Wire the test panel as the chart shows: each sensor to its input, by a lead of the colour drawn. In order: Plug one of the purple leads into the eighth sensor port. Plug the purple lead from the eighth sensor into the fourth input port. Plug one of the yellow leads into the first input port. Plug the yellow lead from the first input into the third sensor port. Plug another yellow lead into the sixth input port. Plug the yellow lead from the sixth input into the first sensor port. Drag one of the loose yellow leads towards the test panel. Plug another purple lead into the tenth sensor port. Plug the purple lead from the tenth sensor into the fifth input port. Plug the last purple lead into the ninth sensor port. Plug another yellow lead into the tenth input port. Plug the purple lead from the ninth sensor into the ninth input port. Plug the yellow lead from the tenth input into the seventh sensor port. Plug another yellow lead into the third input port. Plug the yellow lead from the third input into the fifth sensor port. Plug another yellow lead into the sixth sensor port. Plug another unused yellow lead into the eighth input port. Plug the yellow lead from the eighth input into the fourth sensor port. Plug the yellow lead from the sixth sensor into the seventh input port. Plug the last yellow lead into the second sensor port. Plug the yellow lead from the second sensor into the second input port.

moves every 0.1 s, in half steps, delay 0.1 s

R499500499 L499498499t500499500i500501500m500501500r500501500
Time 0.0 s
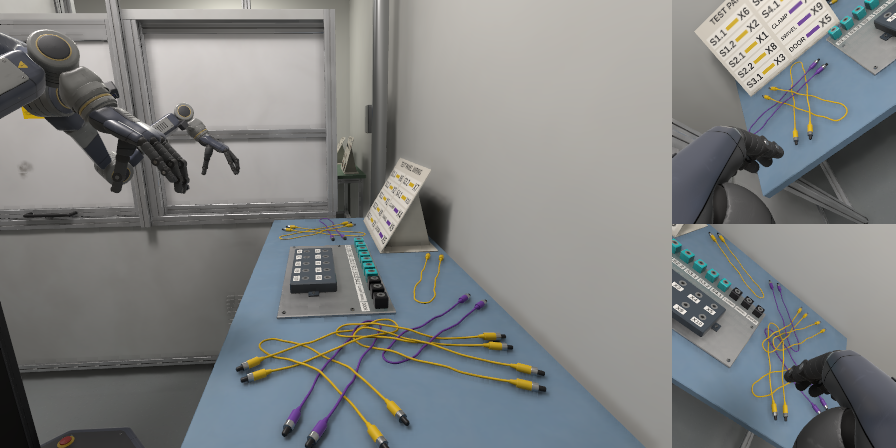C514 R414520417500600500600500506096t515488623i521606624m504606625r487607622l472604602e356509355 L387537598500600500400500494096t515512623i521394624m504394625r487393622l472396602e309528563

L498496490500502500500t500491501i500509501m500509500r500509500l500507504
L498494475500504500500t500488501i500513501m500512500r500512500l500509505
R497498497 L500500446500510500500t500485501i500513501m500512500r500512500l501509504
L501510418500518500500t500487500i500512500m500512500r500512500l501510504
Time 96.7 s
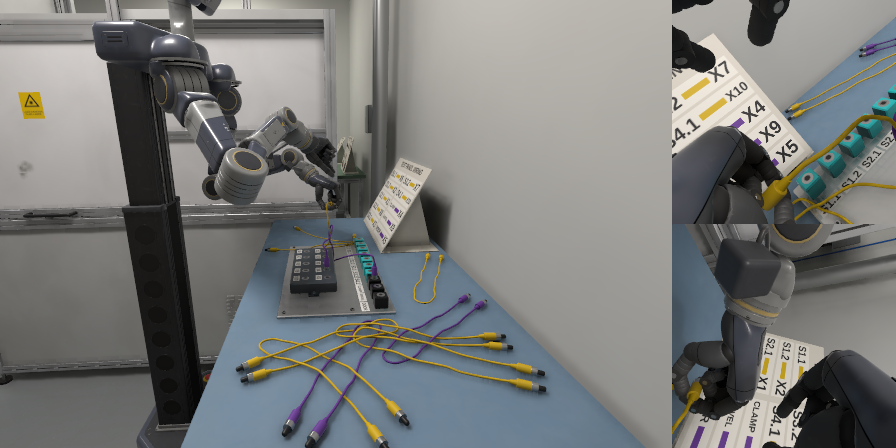C514 R492531545564577507507485599012t515528625i515566625m506544574r490540566l479539559e448520443 L492566555517597481406522527000t517460606i519450607m507455562r490457556l478459551e388549588

L463530524548486513500t502487492i502510492
L465534525543486512500m500500501
L469538523536490511500t502485491i503513491
L473540519527494508500i502512491
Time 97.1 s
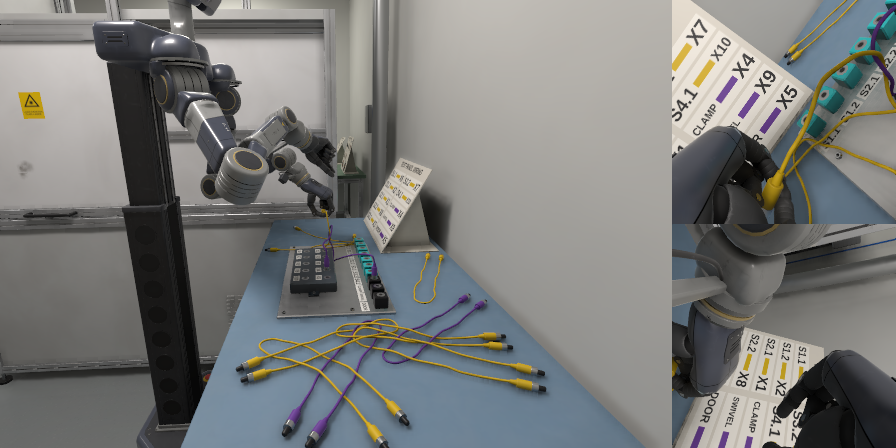C514 R492531545564577507507485599012t515528625i515566625m506544574r490540566l479539559e448520443 L484574561509598516403505522000t518460606i520450607m507455563r490457556l478459551e386549589

L481540513514496505500t502488493i502510493
L488534508506498502500t501492496i501506496
L492524506t501494497i501505497
L496518504e488496489
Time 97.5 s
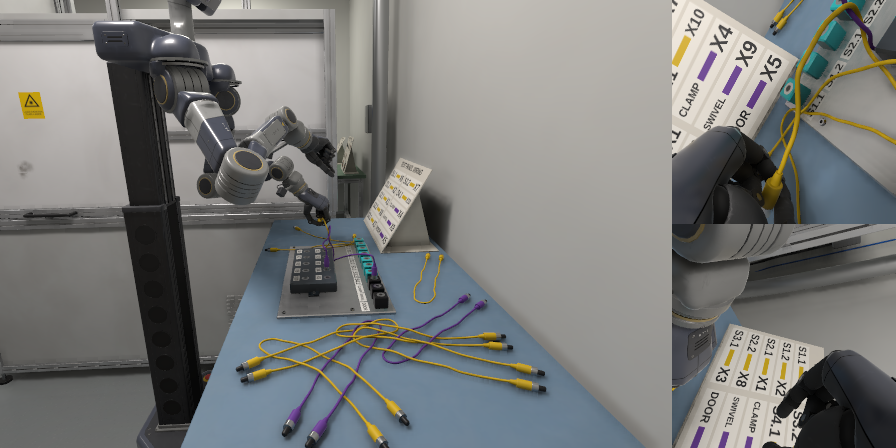C514 R492531545564577507507485599012t515528625i515566625m506544574r490540566l479539559e448520443 L480582564505597526402500520000t517460607i519450608m507455563r490457556l478459551e383548588

L499526501t501493496
L497538500i501507496
L497542500
L499542501
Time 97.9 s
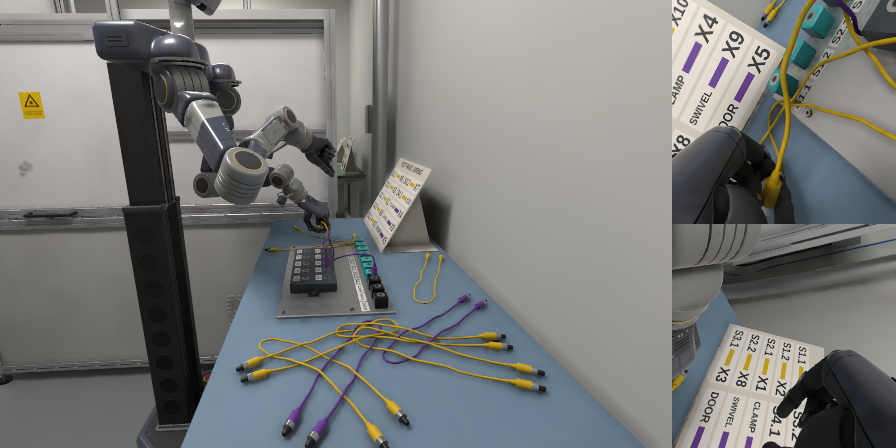C514 R492531545564577507507485599012t515528625i515566625m506544574r490540566l479539559e448520443 L480589564505597526402499520000t517460607i519450608m507455563r490457556l478459551e381547586

L499534501t501491495i502509495
L497524500t501490494i502510494
L497514500
R497498500 L497506500t502490494
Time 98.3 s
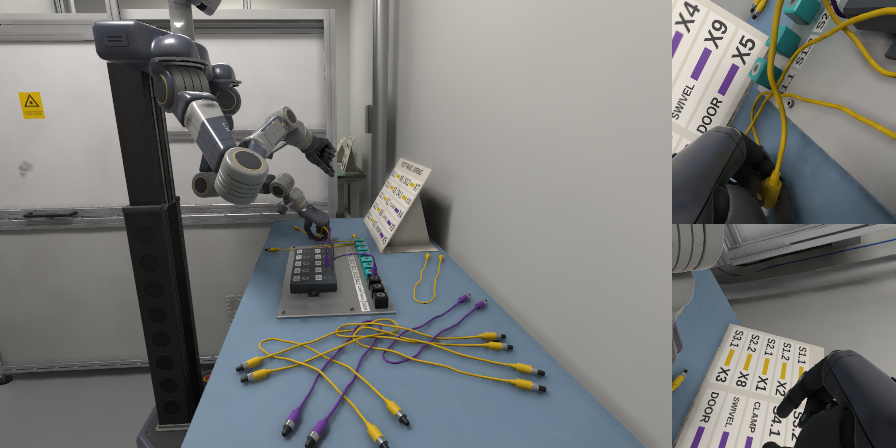C514 R492531545564577507507485599012t515528625i515566625m506544574r490540566l479539559e448520443 L480595564505597526402500520000t517460607i519450608m507455563r490457556l478459551e380547586

L499502499t501496496i501503496m500500502r500501502l500501501
Lt500507499i499490499m500501504r500502506l501502506
Lt500512500i498482500m500503508r500503507l501502505
Lt499514502i497482501m499501509r500501507
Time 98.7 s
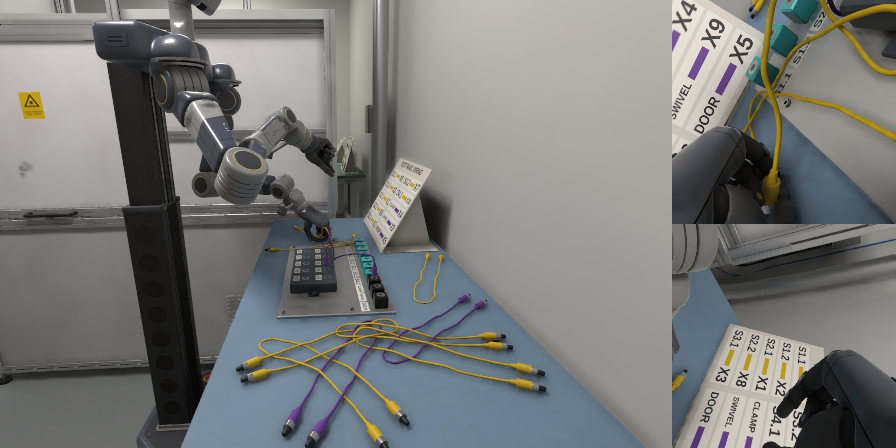C514 R492531545564577507507485599012t515528625i515566625m506544574r490540566l479539559e448520443 L480596564505597526402500520000t518463605i519444607m507455565r490459560l479460554e380547586

Lt500511502i498487499m499500508l500500502
Lt500505500i499495500r500500502
Li499500500r500500502l500500502
L499498501i500502500r500500501l500500502
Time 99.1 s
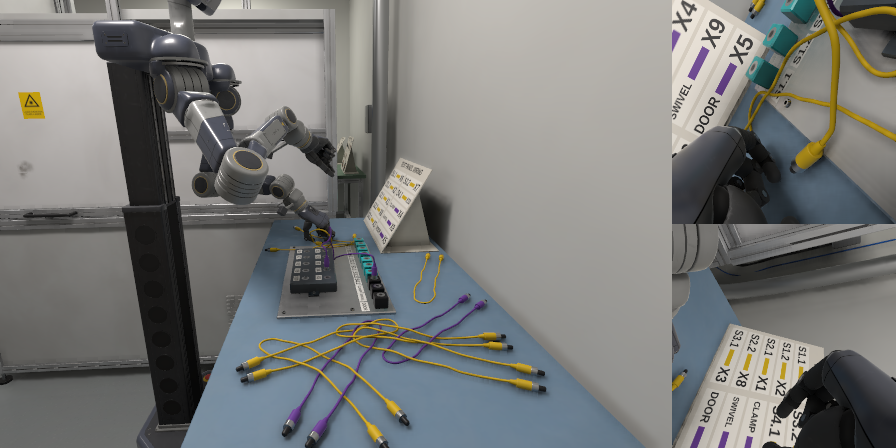C514 R492531545564577507507485599012t515528625i515566625m506544574r490540566l479539559e448520443 L480596564505597526402500520018t517475607i517428608m506456574r490460565l479461557e380547586

L499494501
L499484501i500501500
L497468500
L497456500t500497500i500504500
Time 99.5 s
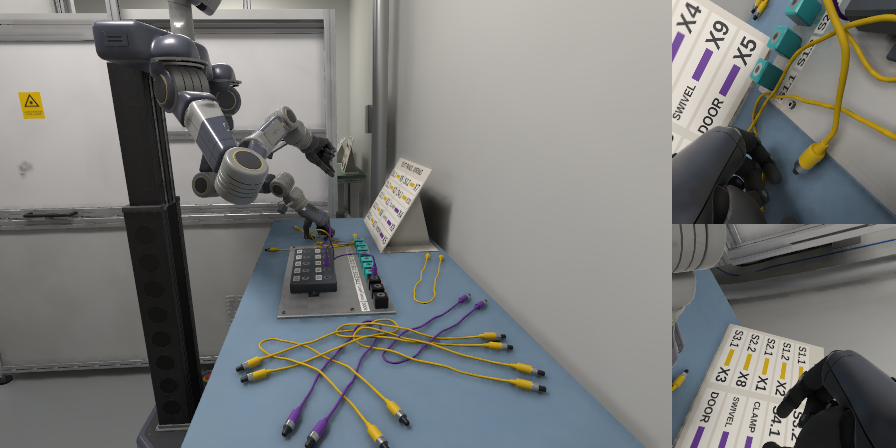C514 R492531545564577507507485599012t515528625i515566625m506544574r490540566l479539559e448520443 L480594564505597526402500520017t517476606i517430608m506456575r490460566l478461559e380547586

L497450500t500497499i501503499m500500499
L499452501t500498500i500503500m501500500
L499470501t500497499i501504499m500500499r500500499
Lt500500501i500501500m500500501r499500500
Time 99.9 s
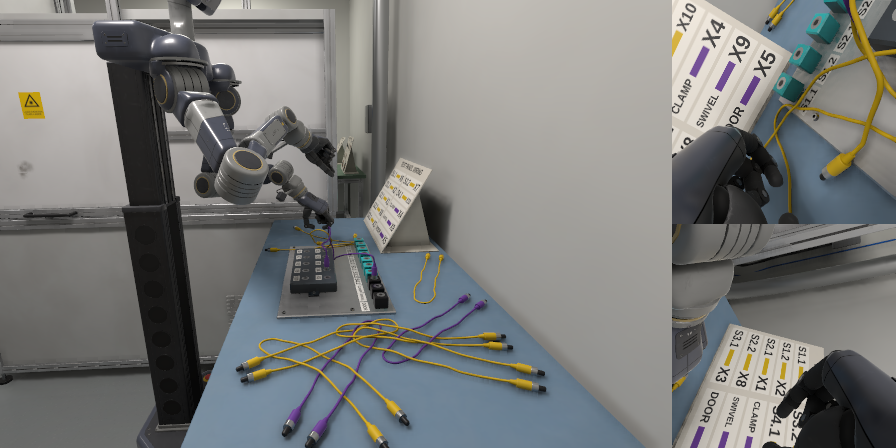C514 R492531545564577507507485599012t515528625i515566625m506544574r490540566l479539559e448520443 L480584564505597526402500520013t517473606i517433607m506456574r490460566l478461559e381547587

Lt500498499i500503499m500500499r500500499
Lt500501501i499499501m500500501r500500501
Lt500501500
Lm500500501
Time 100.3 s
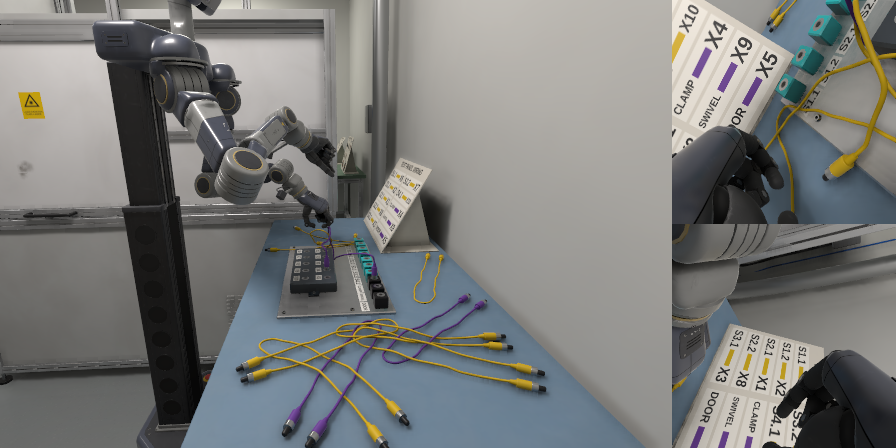C514 R492531545564577507507485599012t515528625i515566625m506544574r490540566l479539559e448520443 L480583564505597526402500520011t517472606i517435608m506457574r490460566l478461559e381547587

Li500499500
hold
hold
hold
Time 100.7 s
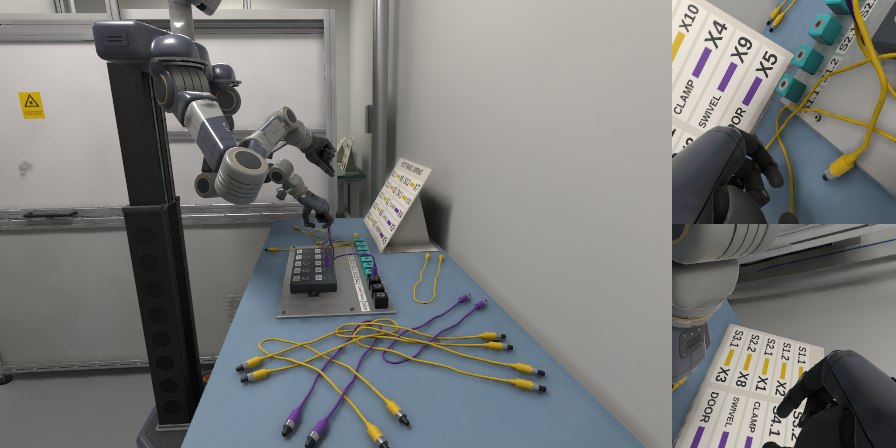C514 R492531545564577507507485599012t515528625i515566625m506544574r490540566l479539559e448520443 L480583564505597526402500520013t517473606i517433608m506457575r490460566l478461559e382547587

hold
hold
hold
hold
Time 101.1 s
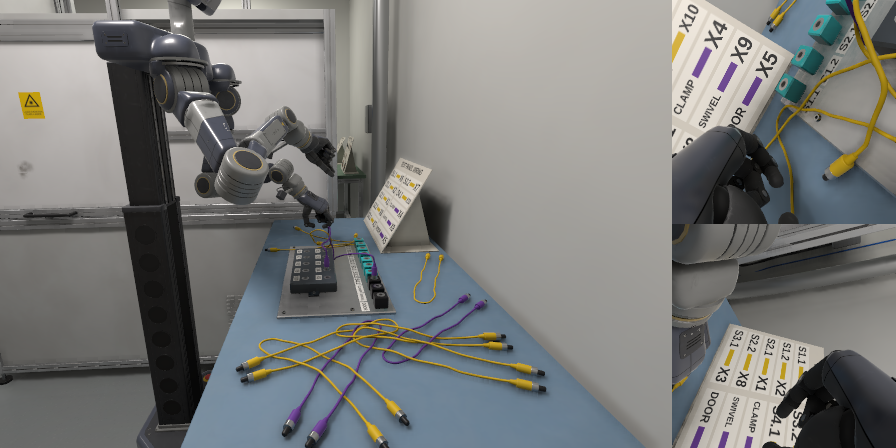C514 R492531545564577507507485599012t515528625i515566625m506544574r490540566l479539559e448520443 L480583564505597526402500520013t517473606i517433608m506457575r490460566l478461559e382547587

hold
hold
hold
hold
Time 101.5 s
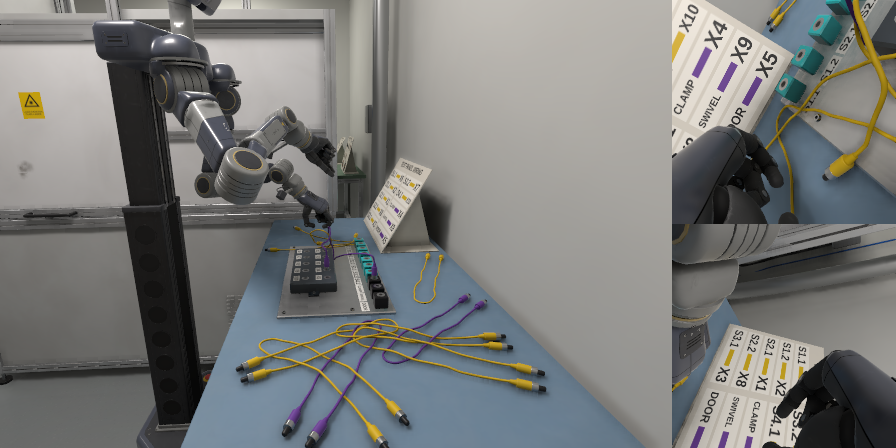C514 R492531545564577507507485599012t515528625i515566625m506544574r490540566l479539559e448520443 L480583564505597526402500520013t517473606i517433608m506457575r490460566l478461559e382547587

hold
hold
hold
hold
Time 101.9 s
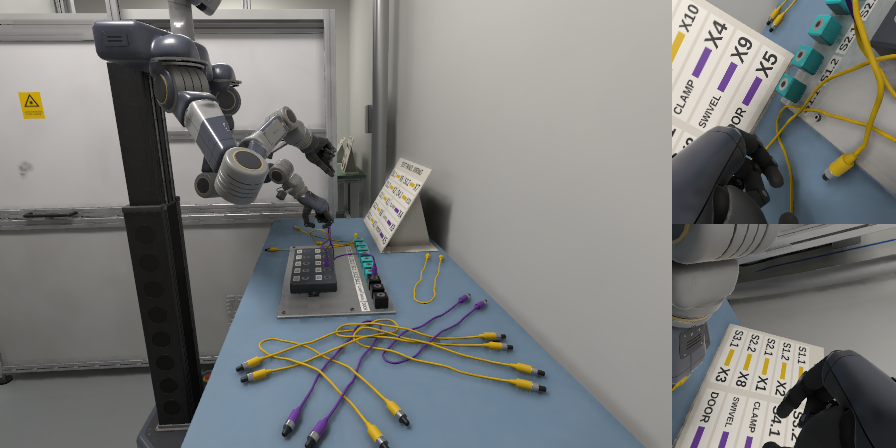C514 R492531545564577507507485599012t515528625i515566625m506544574r490540566l479539559e448520443 L480583564505597526402500520013t517473606i517433608m506457575r490460566l478461559e381547587

hold
hold
hold
hold
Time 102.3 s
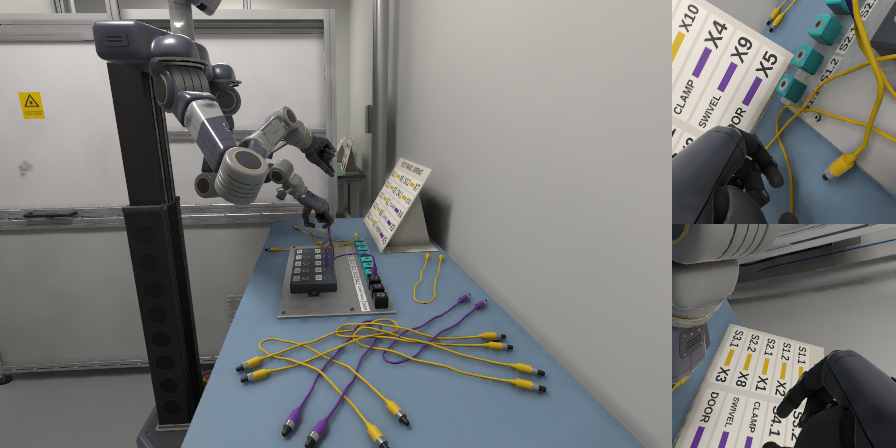C514 R492531545564577507507485599012t515528625i515566625m506544574r490540566l479539559e448520443 L480583564505597526402500520013t517473606i517433608m506457575r490460566l478461559e381547587

hold
hold
hold
hold
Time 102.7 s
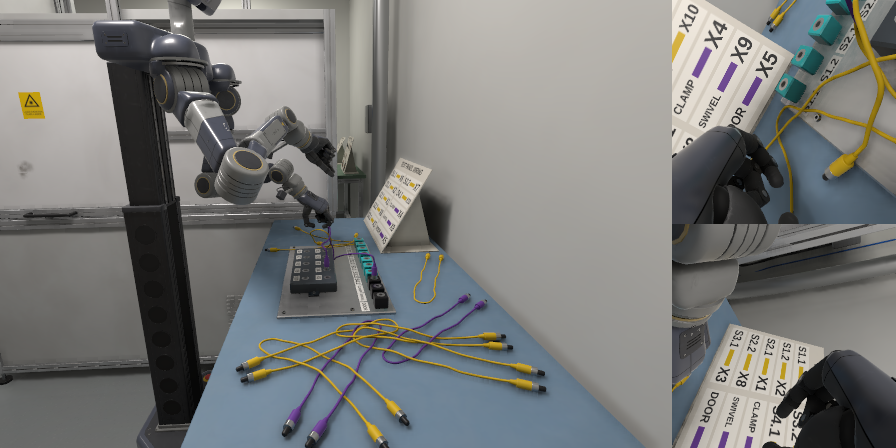C514 R492531545564577507507485599012t515528625i515566625m506544574r490540566l479539559e448520443 L480583564505597526402500520013t517473606i517433608m506457575r490460566l478461559e382547587

hold
hold
hold
hold
